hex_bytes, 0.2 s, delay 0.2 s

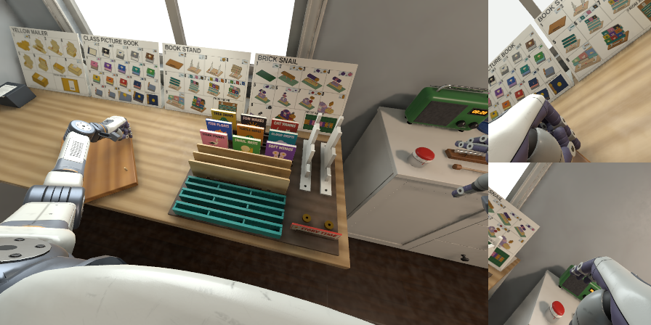R 502 374 266, 13 85 51, 20 -53 82, 96, tips 15 -12 123, 21 106 124, 4 106 125, -13 107 122, -28 104 102. L -499 619 625, 6 95 30, -18 31 -93, 0, tips 21 -43 81, 19 -37 120, 6 -44 74, -10 -40 66, -22 -39 59. Base. Head 14 53. Camera 661, 0 80 60, 100 0 0

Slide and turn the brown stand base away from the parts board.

8008008008008008000008008008008008008008008008008008008008008008008047CF762800800800FFF8008008008017E2814800800800800800800800800800800800800800800
